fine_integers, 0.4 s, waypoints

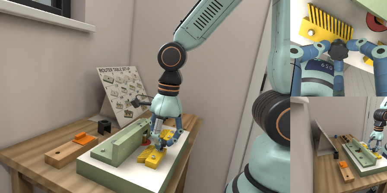R 249 6 65, 0 0 -100, -14 -99 0, 30, tips 0 -23 146, 20 11 146, -19 12 146. Base. Camera 167 481 312, 29 -93 -23, -94 -32 10
24896,584,6477,31330,-2140,20,3012,0,-2336,14588,2047,1079,14585,-1948,1161,14616,0,0,0

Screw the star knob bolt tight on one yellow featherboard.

24896,605,6484,26832,-16329,-16,1524,0,-1134,14086,352,378,13787,-378,156,13811,-3,-2,0
